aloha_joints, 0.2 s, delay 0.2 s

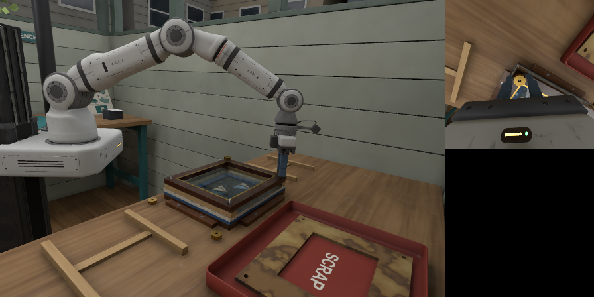R joints 11 59 62 0 59 -1, 746 -140 81, 0 0 -100, -17 -99 0, 31. Torso joints 521. Base. Camera 466 -892 351, 11 96 -26, 99 -10 5
[0.201, 1.033, 1.081, -0.005, 1.023, -0.026, 0.29, 0.521, 0.000, 0.000, 0.000]

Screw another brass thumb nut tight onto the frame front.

[0.202, 1.035, 1.079, 0.001, 1.024, -1.014, 0.29, 0.521, 0.000, 0.000, 0.001]
